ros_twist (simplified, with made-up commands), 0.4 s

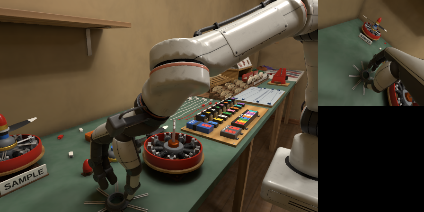R 408 581 38, 0 -1 -100, 100 -1 0, 46, tips 22 33 177, 34 100 178, 9 100 178, -14 58 94, -31 55 85. Base. Camera 111 821 334, 59 -76 -29, -79 -62 1

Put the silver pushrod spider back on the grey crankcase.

twist: {linear: {x: 0.000, y: 0.005, z: -0.059}, angular: {x: 0.00, y: 0.00, z: -0.01}}
gripper: {position: 0.046}
thumb: {thumb_x: 0.000, thumb_y: 0.000, thumb_z: 0.000}
index: {index_x: 0.000, index_y: 0.000, index_z: 0.000}
middle: {middle_x: 0.000, middle_y: 0.000, middle_z: 0.000}
ring: {ring_x: 0.000, ring_y: 0.000, ring_z: 0.000}
little: {little_x: 0.000, little_y: 0.000, little_z: 0.000}
cmd_vel: {linear: {x: 0.000, y: 0.000}, angular: {z: 0.000}}
